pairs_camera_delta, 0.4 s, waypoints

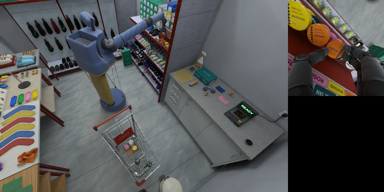R 318 -1011 2011, 1 58 82, -92 -31 23, 41, tips 0 -32 177, 15 31 178, -15 31 178. Base. Camera 2178, 2 -60 -80

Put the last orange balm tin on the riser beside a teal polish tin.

position x=+0 y=-1 z=-2 grip=-15 thumb thumb_x=+0 thumb_y=+0 thumb_z=+0 index index_x=+0 index_y=+1 index_z=+0 middle middle_x=+0 middle_y=+1 middle_z=+0 | base forward=+0 left=+0 turn_left=+0.0
